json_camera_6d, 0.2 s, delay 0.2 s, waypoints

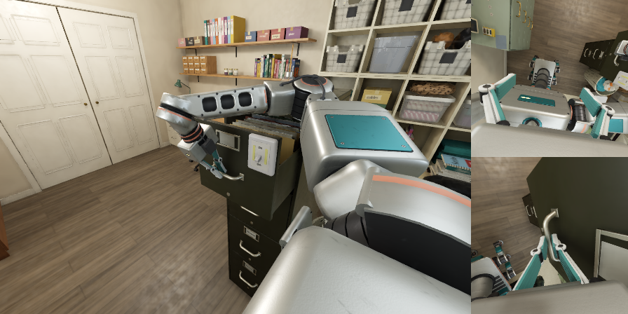R -55 50 640, 35 62 70, 54 -74 39, 12. L -219 -91 84, 0 89 46, 62 -36 69, 144. Camera 469, 0 -89 -46
{"right": {"position": [-0.055, 0.050, 0.640], "rotation": [-0.762, -0.244, 0.600, 0.545, -0.743, 0.389], "gripper": 0.012}, "left": {"position": [-0.219, -0.091, 0.084], "rotation": [-0.783, -0.289, 0.551, 0.622, -0.362, 0.694], "gripper": 0.144}}

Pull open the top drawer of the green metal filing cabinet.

{"right": {"position": [-0.112, 0.083, 0.576], "rotation": [-0.761, -0.241, 0.602, 0.546, -0.739, 0.394], "gripper": 0.000}, "left": {"position": [-0.220, -0.091, 0.083], "rotation": [-0.783, -0.288, 0.552, 0.622, -0.364, 0.693], "gripper": 0.144}}
